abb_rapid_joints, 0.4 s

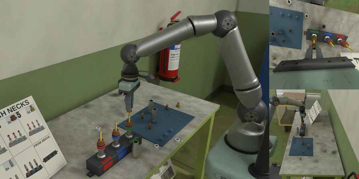R joints -16 21 28 95 -11 66 -148, 440 308 1019, 0 0 -100, -26 97 0, 11. Torso joints 461. Base. Camera -137 1036 1525, 55 -72 -42, -79 -61 2
MoveAbsJ [-15.7,21.2,28.1,95.3,-10.8,66.1,-148.5], vmax, fine, tool0;
g_MoveTo 10.9;
Set_torso [461.3];
Set_base [0.0,0.0,0.0];

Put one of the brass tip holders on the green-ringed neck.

MoveAbsJ [-15.7,21.2,28.1,96.0,-10.9,65.3,-148.4], vmax, fine, tool0;
g_MoveTo 0.2;
Set_base [0.0,-0.2,0.0];
